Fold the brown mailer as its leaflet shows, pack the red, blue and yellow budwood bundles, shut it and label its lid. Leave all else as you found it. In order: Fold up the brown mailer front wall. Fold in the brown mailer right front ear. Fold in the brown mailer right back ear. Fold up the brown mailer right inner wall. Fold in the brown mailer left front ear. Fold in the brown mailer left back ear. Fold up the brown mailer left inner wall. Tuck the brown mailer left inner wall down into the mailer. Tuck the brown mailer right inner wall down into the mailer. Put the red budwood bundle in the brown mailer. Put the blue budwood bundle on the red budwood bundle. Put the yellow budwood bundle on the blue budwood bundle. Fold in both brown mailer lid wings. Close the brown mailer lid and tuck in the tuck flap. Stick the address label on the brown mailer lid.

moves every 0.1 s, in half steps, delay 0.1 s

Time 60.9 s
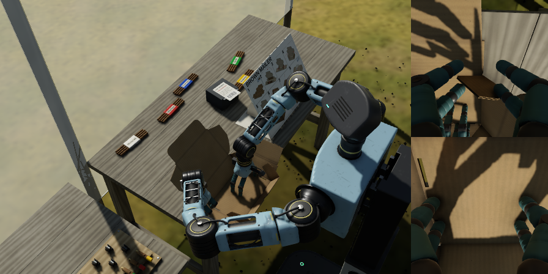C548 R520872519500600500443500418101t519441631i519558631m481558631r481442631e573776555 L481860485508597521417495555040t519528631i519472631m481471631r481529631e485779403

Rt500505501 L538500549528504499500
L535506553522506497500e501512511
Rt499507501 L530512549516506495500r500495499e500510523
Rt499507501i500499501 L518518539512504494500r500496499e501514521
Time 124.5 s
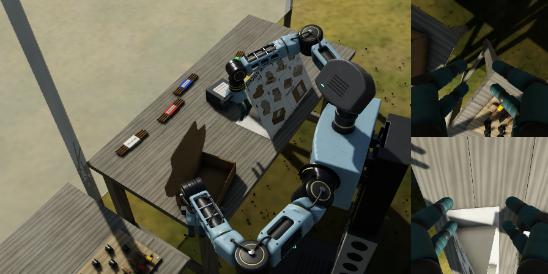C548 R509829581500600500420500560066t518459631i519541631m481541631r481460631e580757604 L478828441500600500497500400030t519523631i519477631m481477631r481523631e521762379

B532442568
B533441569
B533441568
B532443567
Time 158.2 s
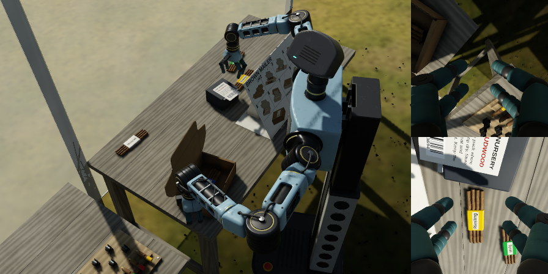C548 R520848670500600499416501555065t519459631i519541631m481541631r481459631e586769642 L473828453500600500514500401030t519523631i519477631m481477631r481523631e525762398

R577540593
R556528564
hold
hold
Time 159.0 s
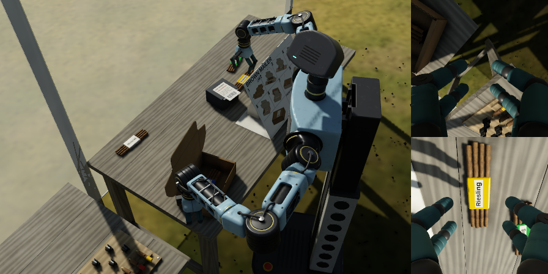C548 R529853680500600500417500555065t519459631i519541631m481541631r481459631e589770642 L473828453500600500514500401030t519523631i519477631m481477631r481523631e525762398

R501540498
R500560497
R500568497
R500560497
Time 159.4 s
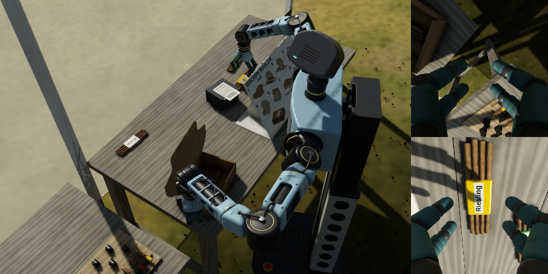C548 R528863680500600500417500555065t519459631i519541631m481541631r481459631e584772642 L472828453500600500514500401030t519523631i519477631m481477631r481523631e525762398

R501548498
R504538498
R502532497
R501524498
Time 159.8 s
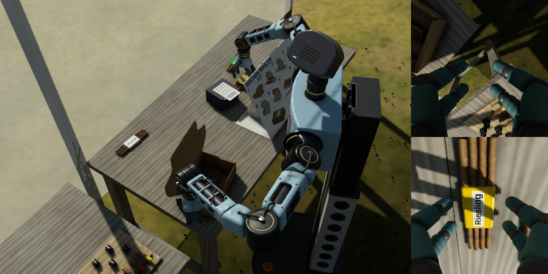C548 R529870680500600500417500556065t519459631i519541631m481541631r481459631e581774641 L473828453500600500514500401030t519523631i519477631m481477631r481523631e525762398

R501514498
hold
hold
hold
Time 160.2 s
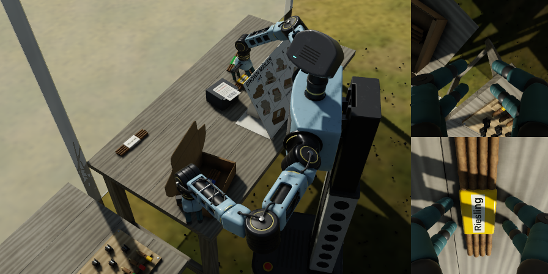C548 R528872680500600500417500555065t519459631i519541631m481541631r481459631e580775641 L473828453500600500514500401030t519523631i519477631m481477631r481523631e525762398

R501498498
hold
R500498497
R501498496
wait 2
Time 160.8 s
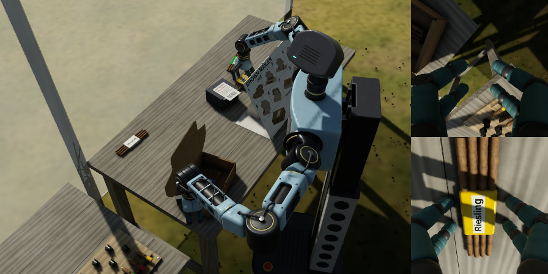C548 R528872680500600500417500555065t519459631i519541631m481541631r481459631e580775641 L473828453500600500514500401030t519523631i519477631m481477631r481523631e525762398

hold
Rt500513500i500488500m500488500r500512500
hold
Rt500512500i500488500m500488500r500512500
Rt500503500i500492500m500492500r500508500
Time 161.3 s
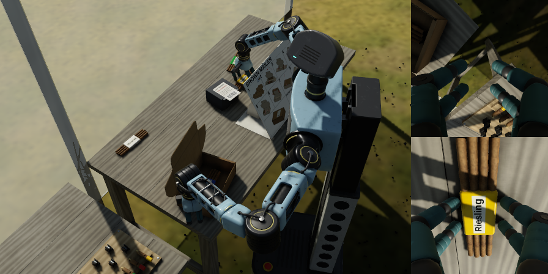C548 R528872680500600500417500555043t519471631i519530631m481530631r481470631e580775641 L473828453500600500514500401030t519523631i519477631m481477631r481523631e525762398

Rt500504499i500494499m500494499r500506499
Rt500509498i500488497m500488497r500512497
Rt500514497i500481495m500481495r500519495
Rt500513497i500481495
Rm500482495
hold
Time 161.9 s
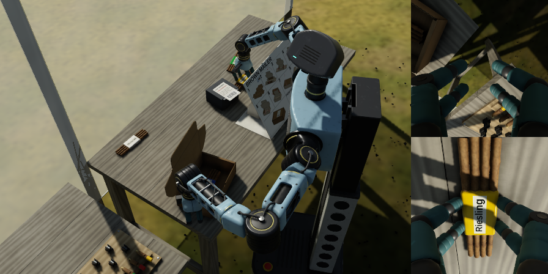C548 R528872680500600500417500555039t519473630i519528631m481528631r481473631e580775641 L473828453500600500514500401030t519523631i519477631m481477631r481523631e525762398

hold
R501474498
R501446498
R501414498
R500396497
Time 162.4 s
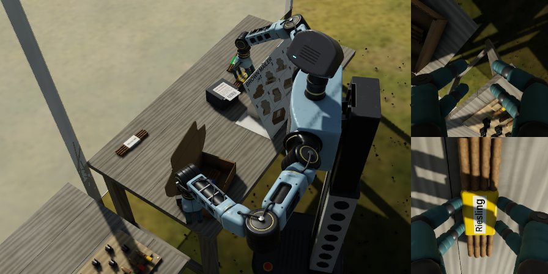C548 R528862680500600501417500555039t519473630i519528631m481528631r481473631e584772642 L473828453500600500514500401030t519523631i519477631m481477631r481523631e525762398

R491386488
R478388476498498499500
R455410450498496499500
R432434427498492499500
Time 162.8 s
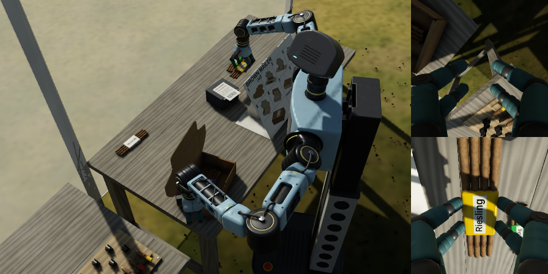C548 R523845674500600500416500554039t519473630i519528631m481528631r481473631e590769642 L473828453500600500514500401030t519523631i519477631m481477631r481523631e525761398

R418454411500490500500
R414466405500486500500
R416472399500478500500e444494500
R420474395499470502500e442492500
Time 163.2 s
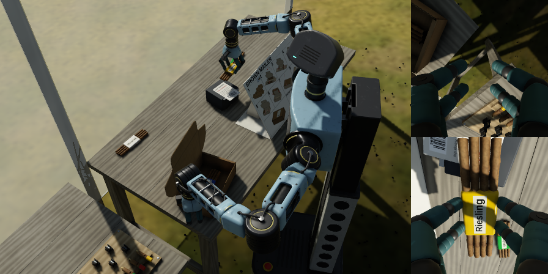C548 R510840661500600501412500548039t519473630i519528631m481528631r481473631e582768642 L472828453500600500514500401030t519523631i519477631m481477631r481523631e525761398

R425478391499458502500
R430482388499448502500
R437484385498438499500
R441488383498432499500
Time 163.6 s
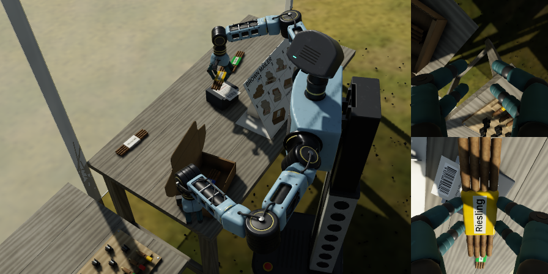C548 R495836639500600500401500515039t519473630i519528631m481528631r481473631e572768641 L473828453500600500514500401030t519523631i519477631m481477631r481523631e525762398

R444490383500426500500
R447492383499422502500e428496479
R455494382499422502500e430494476
R464494381499422502500
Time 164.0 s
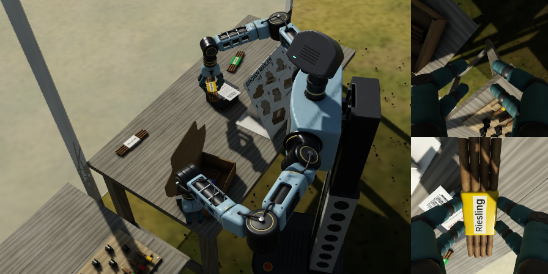C548 R486835619500600501405500469039t519473630i519528631m481528631r481473631e560767638 L472828453500600500514500401030t519523631i519477631m481477631r481523631e525762398

R483494378499422502500
R505494380500424500500
R534494382498428499500
R559496389498432499500
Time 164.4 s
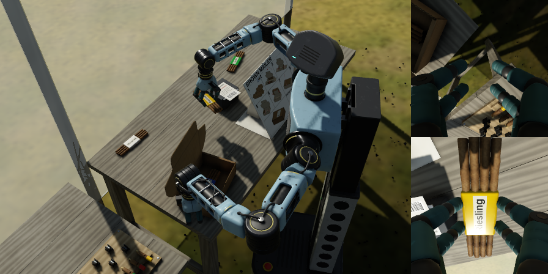C548 R487834598500600501428501430039t519473630i519528631m481528631r481473631e553767634 L472828453500600500514500401030t519523631i519477631m481477631r481523631e525762398

R580498397497440500500e503496502
R594498406497444500500
R600498411498448499500
R596498415498454499500
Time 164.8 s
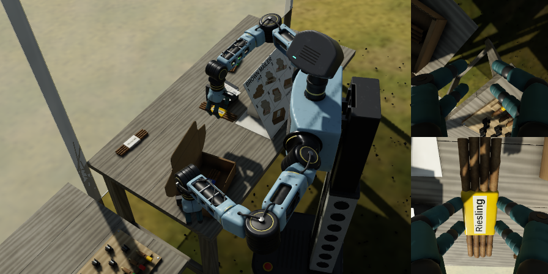C548 R502834581499600501456500410039t519473630i519528631m481528631r481473631e554767635 L473828453500600500514500401030t519523631i519477631m481477631r481523631e525762398

R568500442498468499500
R538500471
hold
hold
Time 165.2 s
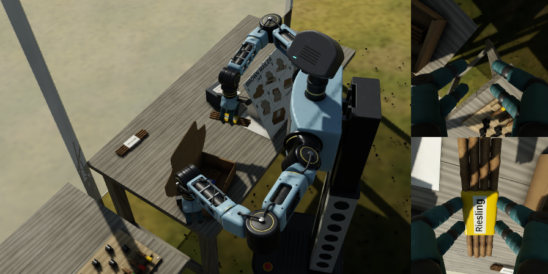C548 R508834575500600500466500406039t519473630i519528631m481528631r481473631e554767635 L472828453500600500514500401030t519523631i519477631m481477631r481523631e525761398

hold
hold
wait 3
R503500502
hold
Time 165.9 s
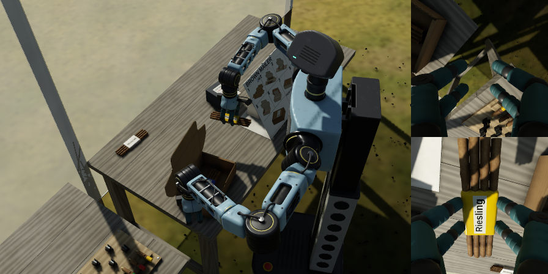C548 R508834575500600500465500406039t519473630i519528631m481528631r481473631e555767635 L472828453500600500514500401030t519523631i519477631m481477631r481523631e525761398

hold
hold
hold
B499507495
B497519486
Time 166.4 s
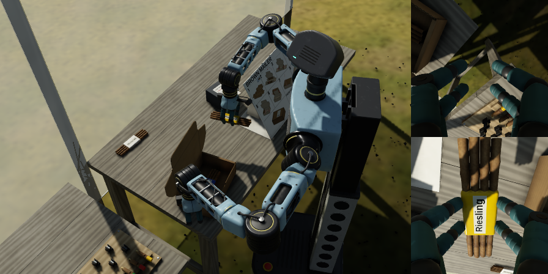C548 R509835575500600499464499407039t519473630i519528631m481528631r481473631e555767634 L472828453500600500513500401030t519523631i519477631m481477631r481523631e524762398

B494533476
R501496488 B492543469
B491551464
B491554462
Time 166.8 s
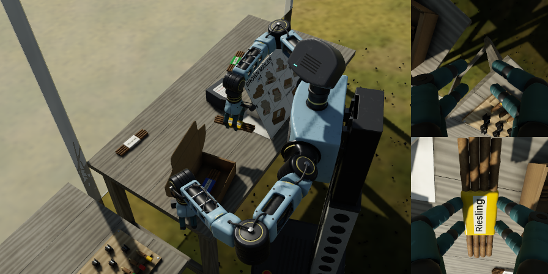C548 R515834561500600500455500410039t519473630i519528631m481528631r481473631e565767619 L465828444500600500503500400030t519523631i519477631m481477631r481523631e514762386

B491553462
B492548465
B494541471
B495530479
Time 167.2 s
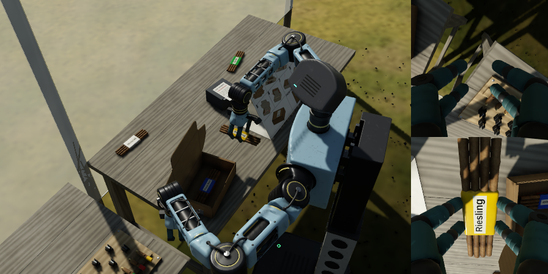C548 R518834549500600500447500415039t519473630i519528631m481528631r481473631e575767599 L458828437500600501494501400030t519523631i519477631m481477631r481523631e499761373

B497517488
hold
hold
hold
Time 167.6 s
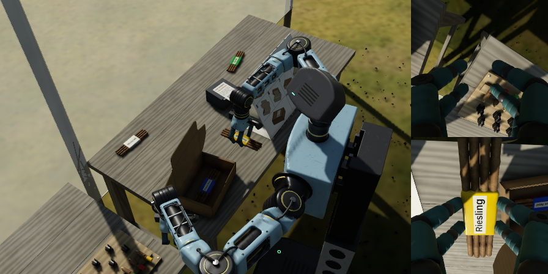C548 R519834547500600500446500416039t519473630i519528631m481528631r481473631e577767595 L457828436500600500492500400030t519523631i519477631m481477631r481523631e495761371

hold
hold
hold
hold
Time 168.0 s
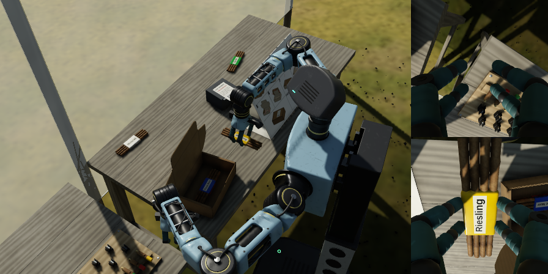C548 R518834546500600500446500416039t519473630i519528631m481528631r481473631e577767595 L456828435500600500492500400030t519523631i519477631m481477631r481523631e496762370

hold
hold
R485504483500476500500 L496496518511522506500t500499500i500504499m500504499r500496499
R467506467500452500500 L491496534520544510500t500495499i500509498m500509498r500491498
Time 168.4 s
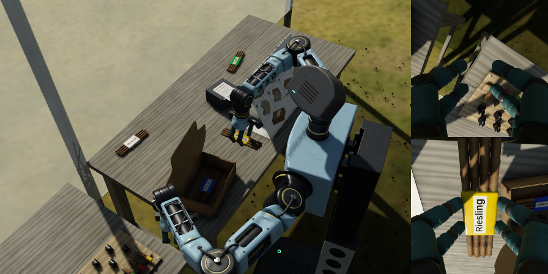C548 R517835545500600500452500412039t519473630i519528631m481528631r481473631e576767595 L456828437499600503485503401028t519523631i519478631m481478631r481522631e496762370

R454510454500436500500 L487494546526560515500t500499500i500504499m500504499r500497499
R451512452500430500500 L486496547529564518500i500498500m500498500r500502500
R451512452499430502500 L485494549532566517500r500504501
R451510452499430502500 L486494550532566517500
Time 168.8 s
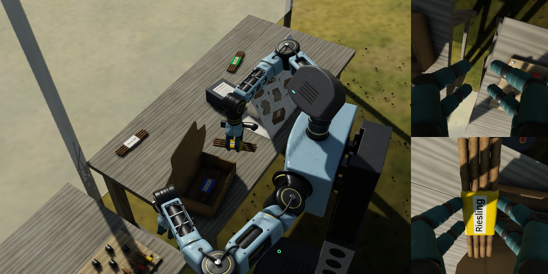C548 R508837537501600500491500400039t519473630i519528631m481528631r481473631e563769591 L453827446494597522448516416027t519522631i519479631m481479631r481521631e497763370

R453510453500430503500e437498466 L486494550531566516500
R453510453500430503500 L485494552529566518500e490496510
R453510453499430502500 L484494551531566519500
R451510452499430502500 L484492551532564517500
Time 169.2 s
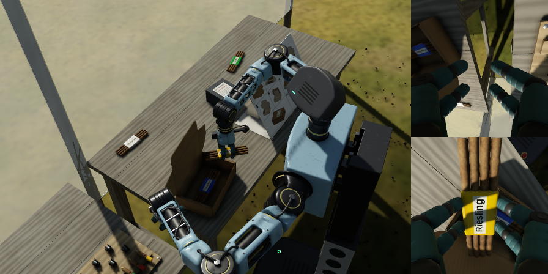C548 R499839529501600500533500406039t519473630i519528631m481528631r481473631e552768584 L450826456498591541418522447028t519522631i519478631m481478631r481522631e495763371

R451512452499430502500 L484494551532564517500
R453512453500430503500 L484494551531564516500
R453512453500430503500 L482494552531566519500
R453512453499428502500 L484494553531566519500
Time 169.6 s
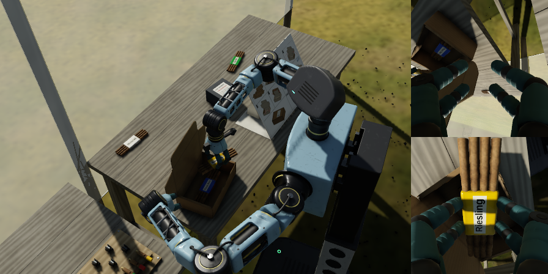C548 R490841521500600500569500428039t519473630i519528631m481528631r481473631e543770576 L447826465509582556403520486028t519522631i519478631m481478631r481522631e491763375

R452510455499430502500 L484496553531566519500
R455510457499434502500 L484494553531566516500
R471506469500454503500 L484494553531566516500
R487502485 L485494552529562518500
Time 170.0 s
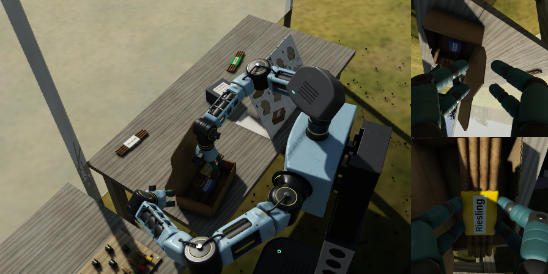C548 R483843514500600500590500456039t519473630i519528631m481528631r481473631e536772568 L444825474526573563405510528028t519522631i519478631m481478631r481522631e484766385

L491496538523542513500e475530549
L498496522512522507500e486524527
Le494510511
R503498500500500500500e498498499
